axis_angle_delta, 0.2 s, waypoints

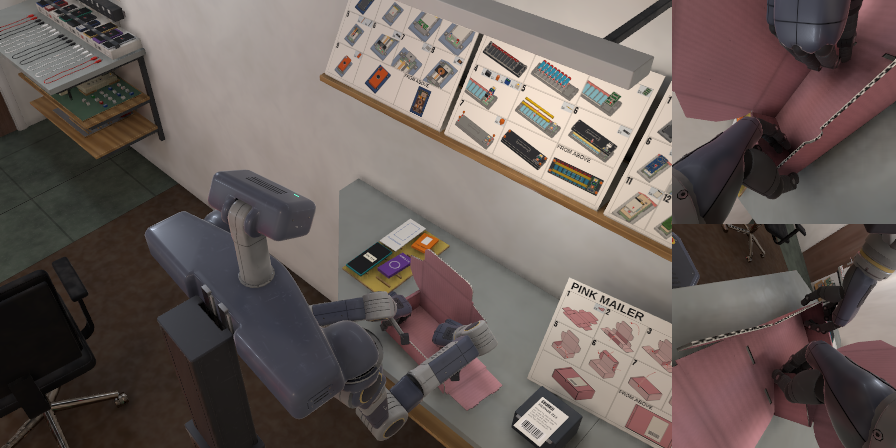R 530 -89 22, 44 5 -90, -27 96 -8, 0, tips 30 56 118, 20 59 126, 5 48 122, -12 50 122, -27 53 109. L 460 81 33, -4 35 -93, -100 1 5, 37, tips 15 -21 124, 23 -72 125, 6 -74 126, -10 -40 66, -21 -39 59. Base. Camera -369 -809 1545, 44 59 -68, 78 -63 -5

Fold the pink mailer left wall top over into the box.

right position: 0.8 1.6 0.1; rotation: 0.14 -0.23 0.96 1.8; thumb: -1.8 2.1 -1.4; index: -0.1 -3.2 -1.7; middle: 0.0 -0.1 -0.1; ring: 0.0 0.0 0.0; little: 0.0 0.0 0.0
left position: 0.1 1.7 -0.5; rotation: -0.08 0.25 0.97 2.4; gripper: 3.7; thumb: 0.0 -0.1 0.0; index: 0.0 0.0 0.0; middle: -0.1 0.1 0.0; ring: 0.0 0.0 0.0; little: 0.0 0.0 0.0
base: 0.0 0.0 0.0
